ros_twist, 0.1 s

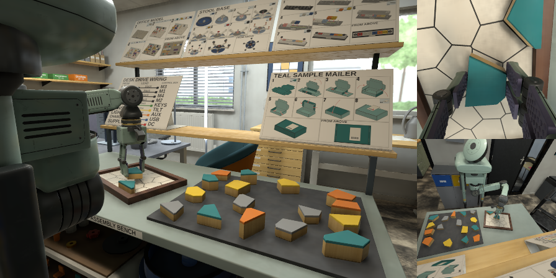R 587 192 61, 0 0 -100, -91 41 0, 48. Base. Camera 11 -396 310, 87 45 -18, 46 -89 1

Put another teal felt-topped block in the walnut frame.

twist: {linear: {x: 0.001, y: -0.004, z: -0.026}, angular: {x: -0.04, y: -0.01, z: 0.04}}
gripper: {position: 0.039}
cmd_vel: {linear: {x: 0.000, y: 0.000}, angular: {z: 0.00}}
